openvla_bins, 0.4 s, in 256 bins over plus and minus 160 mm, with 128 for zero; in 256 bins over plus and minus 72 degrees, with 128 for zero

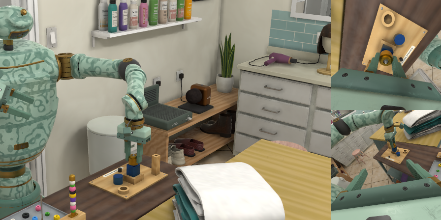R -465 -8 1648, 87 37 32, 14 44 -89, 110. L -112 170 1716, -4 94 33, -90 -18 40, 34. Camera 822, 4 -94 -33

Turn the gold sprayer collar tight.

128 128 128 128 128 128 255 128 128 128 125 206 155 64
